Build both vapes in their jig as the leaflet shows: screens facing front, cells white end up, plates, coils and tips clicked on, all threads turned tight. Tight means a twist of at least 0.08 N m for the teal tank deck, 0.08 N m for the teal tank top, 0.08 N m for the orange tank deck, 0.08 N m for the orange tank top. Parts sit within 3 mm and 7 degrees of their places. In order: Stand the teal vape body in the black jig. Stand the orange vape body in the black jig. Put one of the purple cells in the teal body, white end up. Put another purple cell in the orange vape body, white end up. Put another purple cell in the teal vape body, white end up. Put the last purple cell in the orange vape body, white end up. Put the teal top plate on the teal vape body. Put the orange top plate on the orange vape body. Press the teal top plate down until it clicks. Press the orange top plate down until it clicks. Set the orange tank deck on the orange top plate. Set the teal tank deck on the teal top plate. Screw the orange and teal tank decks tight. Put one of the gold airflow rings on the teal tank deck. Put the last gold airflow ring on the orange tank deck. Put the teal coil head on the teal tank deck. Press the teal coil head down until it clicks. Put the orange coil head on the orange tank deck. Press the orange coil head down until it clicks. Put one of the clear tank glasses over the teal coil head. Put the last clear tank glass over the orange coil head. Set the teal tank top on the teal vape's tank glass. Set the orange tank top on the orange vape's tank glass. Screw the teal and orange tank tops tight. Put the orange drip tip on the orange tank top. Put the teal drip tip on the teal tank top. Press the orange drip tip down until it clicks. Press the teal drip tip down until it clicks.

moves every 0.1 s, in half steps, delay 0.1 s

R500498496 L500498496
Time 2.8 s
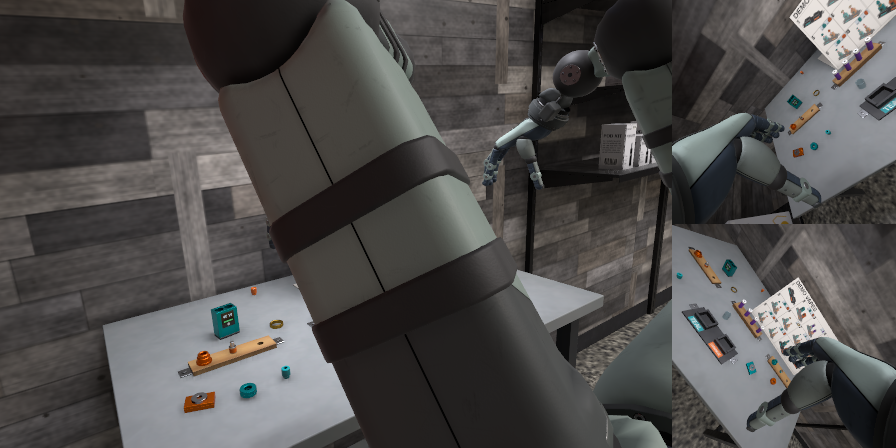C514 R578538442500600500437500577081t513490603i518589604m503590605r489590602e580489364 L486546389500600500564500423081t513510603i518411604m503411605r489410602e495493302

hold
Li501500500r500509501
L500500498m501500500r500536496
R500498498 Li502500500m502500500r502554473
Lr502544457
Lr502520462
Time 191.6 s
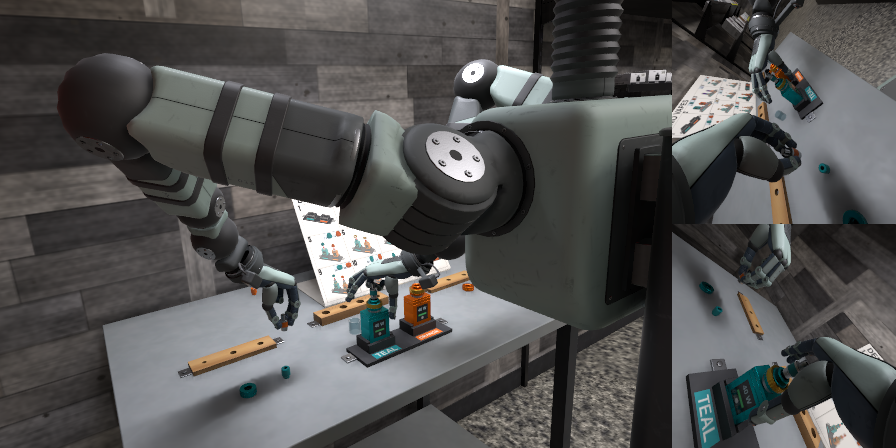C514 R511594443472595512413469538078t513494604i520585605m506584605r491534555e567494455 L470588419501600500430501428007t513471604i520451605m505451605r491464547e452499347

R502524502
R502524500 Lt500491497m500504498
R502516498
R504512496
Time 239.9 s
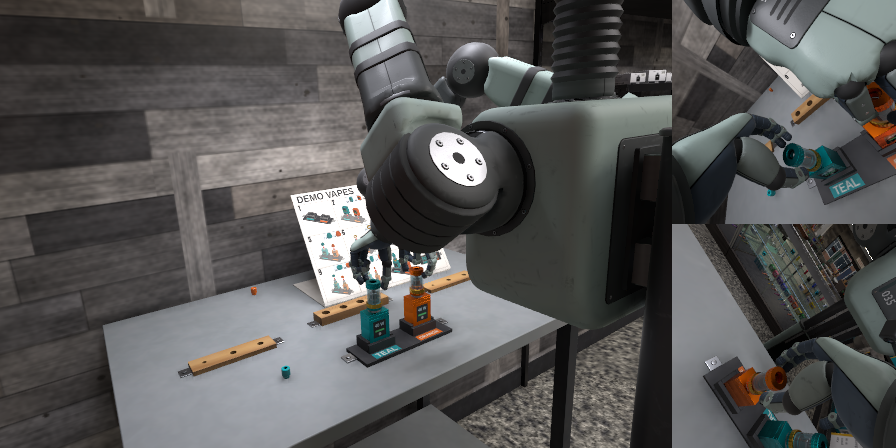C514 R536581456500600500569500427040t512513605i520565605m505566605r492534555e561488444 L512581441500600500569500427040t513487605i520434605m506434605r492466555e515471403

R500498498t500506500i500495500m500495500 L502504500t499494500i500505500m500505500
hold
Rt500505500i500495500m500495500 Lt500495500i500505500m500505500
Rt500505500i500495500m500495500 Lt500495500i500505500m500505500
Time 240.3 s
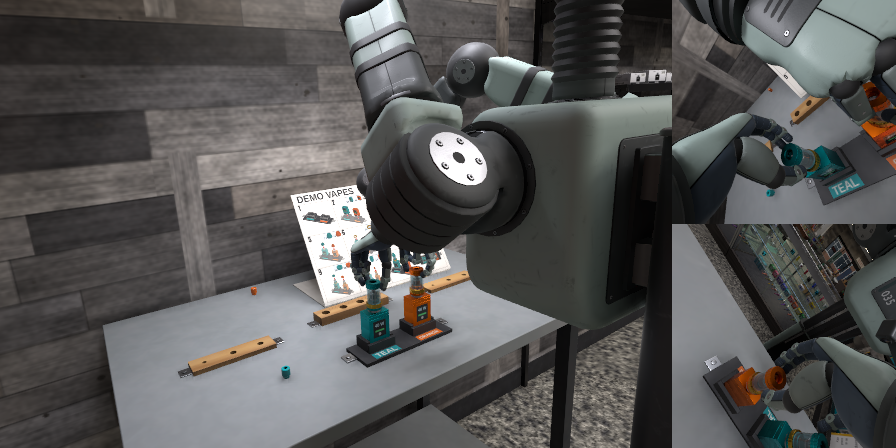C514 R536581456500600500569500427029t512518605i520560605m505560605r492534555e561488444 L512581442500600500569500427029t512481605i520439605m506439605r492466555e515472404

Rt500505500i500495500m500495500 Lt500495500i500505500m500505500
Rt500505500i500495500m500495500 Lt500495500i500505500m500505500
Rt500500499i499500500m500497500 Lt500500499i500503500m500500499
Rt500505498i499498499m500499499 Lt501495499i499501500m499503499
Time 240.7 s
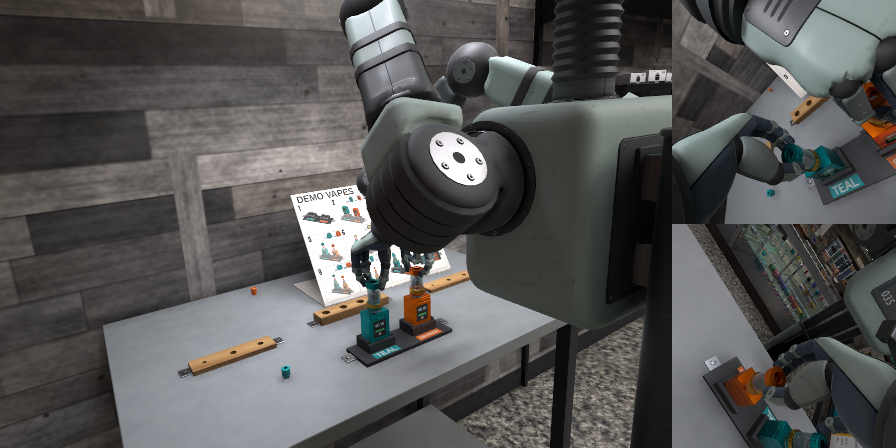C514 R536581456500600500569500427024t512520605i520557606m505556606r492534555e561488444 L512581442500600500569500427024t512480605i520443606m506442605r492466555e515472404

R502500500500504500500t501510497i499496498m500497498r500500498 L500500498500504500500t501490497i499503499m499504498r500500498
R502500500500524500500t501513497i499494499m500495498 L500500498500524500500t501486496i499504498m500506498
R502498498500548500500r500500498 L500500496500548500500t501488497i499505498m500506498r500500497
R502498498500566500500r500500498e559494557 L502498496500566498500i499506498
R502498498500574500500r500500498 L500498498500574498500r500500498
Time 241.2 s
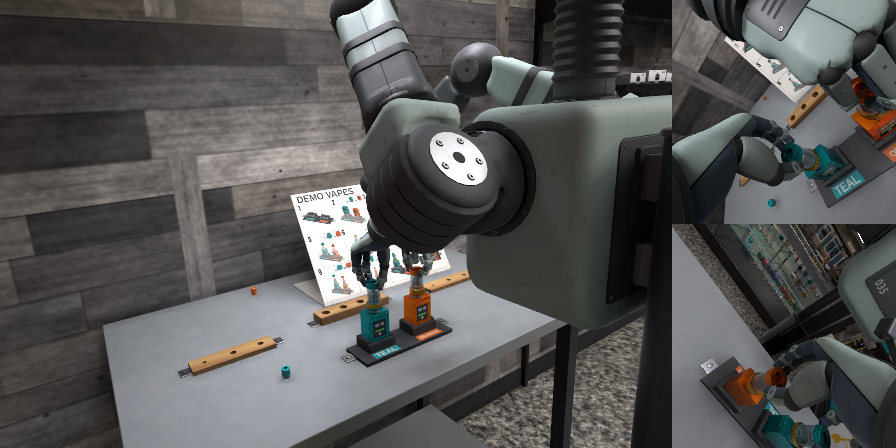C514 R536581456500600500544500410022t512522604i520556606m505557605r492534553e568487451 L512581441500600500544500410022t513477604i520443605m505443605r492466553e504471400

R502498496500576500500r500500498 L500500498500576498500r500500498
R500498496500576500500 L498500496500576500500e387520444
R500498496500574500500t502510498r500500498 L498500496500576500500t500489497r500500498e430510454
R502498498500580500500 L500498498500582500500e458506466
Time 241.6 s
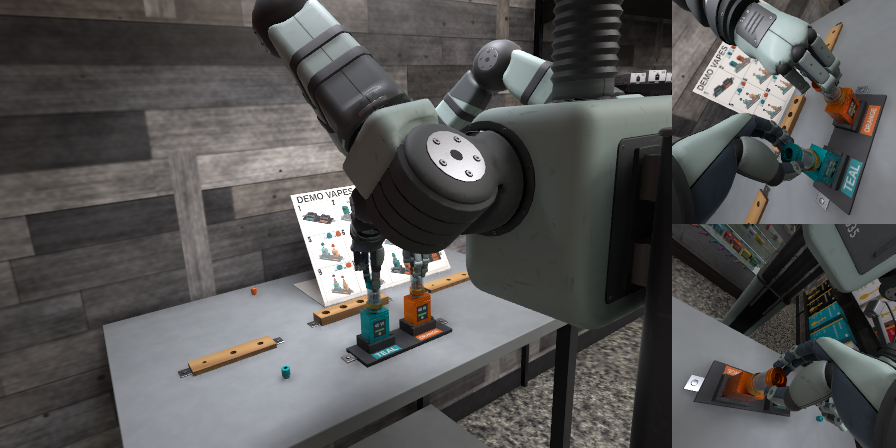C514 R536581456500600500497500400022t512522604i520556606m505557605r492534551e582485460 L511582441500600500499500400022t513477604i520443605m505443605r492466551e483473390

R504500498500590500500 L500500500500592500500r500499498
R504500498500598500500m500495498r500501498 L498500500500602498500
R502500498500602500500 L496500500500606498500
R500500498500604500500 L496498500502606498500t499489497r500499498
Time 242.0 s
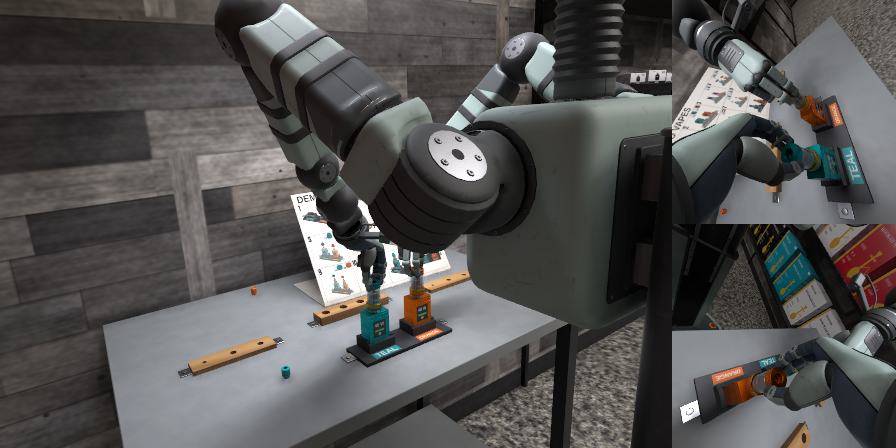C514 R536582456501600500429500429022t512522604i520556606m505556605r492535548e597481464 L511582442500600500430500429022t513477604i520443605m505443605r492465549e475478386

R502500498500604502500 L500500500500604500500
R502500500500602502500t501511497r500501499 L502500500500604500500
R502500500500604500500 L500500500500606500500
R502500498500600500500 L500498498500600500500
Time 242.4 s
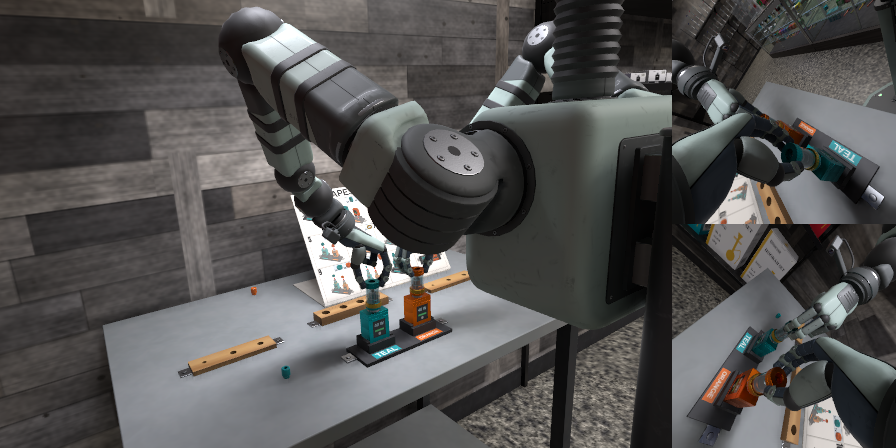C514 R536582456500600499401500488021t512522604i520556606m505556605r492536547e601476461 L511582442501600501401501487022t512477604i520443605m505443605r492464547e479482396

R500500498500592500500e453484471 L500498498500592500500
R500500498500586500500e445494475 L502498498500586500500
R500498498500582500500 L502498500500582500500
R500498498500578500500e398482426 L504500500498578500500
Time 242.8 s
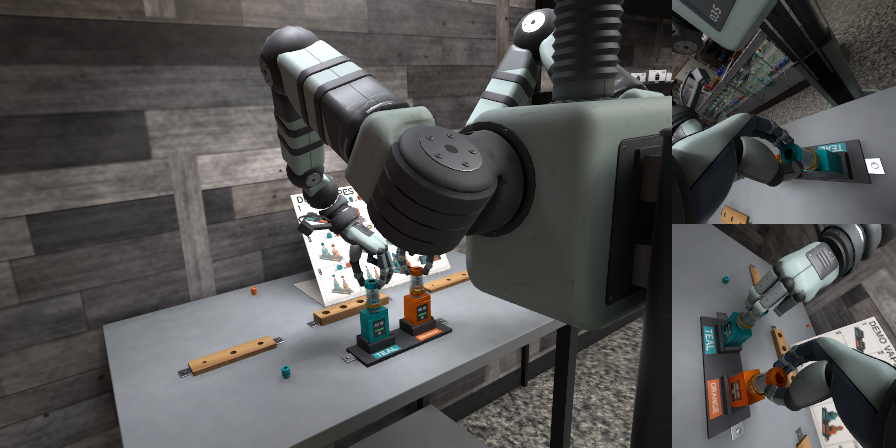C514 R536582456500600500414500551021t512523604i520556606m505557605r492536547e589473453 L511582442501600500414500551022t512477604i520443605m505443605r492464547e492485407

R500498496500578500500 L504498498500576500500
R500498496500582500500 L502498496500578500500
R502498498500568500500e439510449 L502498498500566500500
R502498500500538500500 L504498498500536502500
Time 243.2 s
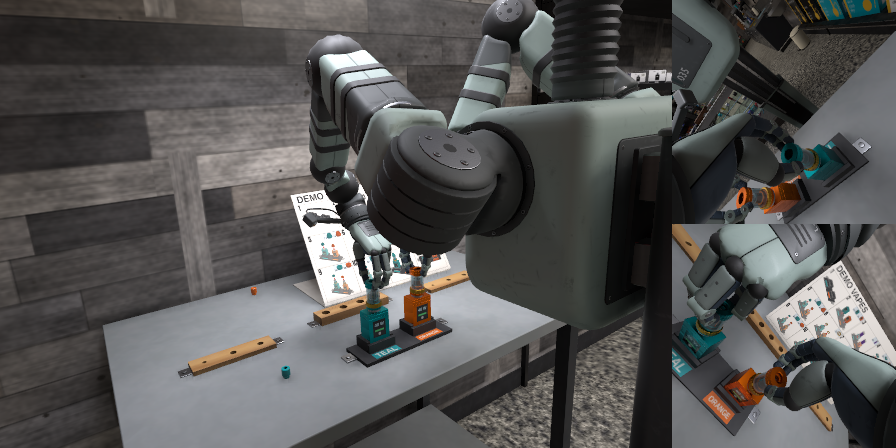C514 R536581456500600500459500591021t512522604i520556606m505557605r492536547e571472437 L511582442501600499460501591022t512477604i520443605m505443605r492464547e508487414

hold
R502498500500502500500
L500498498500500500500
hold
